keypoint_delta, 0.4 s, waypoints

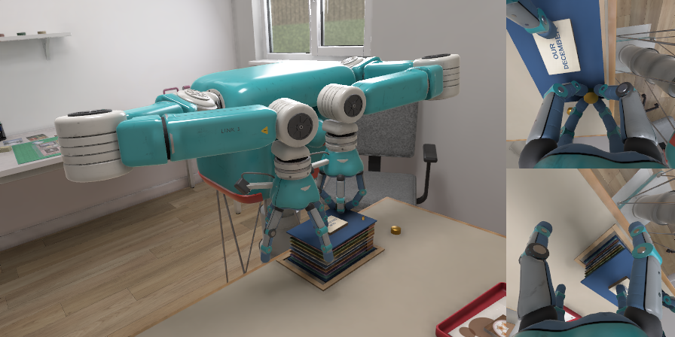R 49 359 576, 1 100 0, 78 -1 63, 126, tips 0 -73 123, 72 0 123, 0 73 123, -72 0 123. L 155 362 699, 1 100 -1, -97 1 24, 16, tips 0 16 121, 15 0 120, 0 -13 120, -14 0 120. Base. Camera 1308, -3 36 93, 100 8 0

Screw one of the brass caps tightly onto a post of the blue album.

R501502501504498504490501492t500500500i501500499m500495503r500500500 L500499500526500511474501491t500495498i491500495m500508496r508500496 B500500500
